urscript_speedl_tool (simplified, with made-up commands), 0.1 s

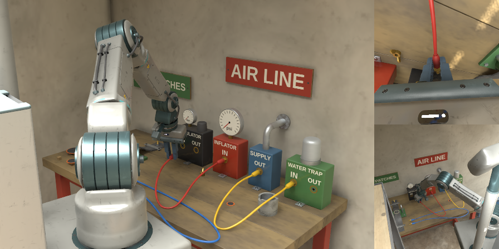R -54 593 1467, 9 96 27, -95 -1 32, 13. Camera 660, 0 31 95, 100 0 0

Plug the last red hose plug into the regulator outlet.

speedl(in_tool([-0.086, -0.066, 0.029, 0.24, 0.03, 0.90]), a=5)
rq_move(254)
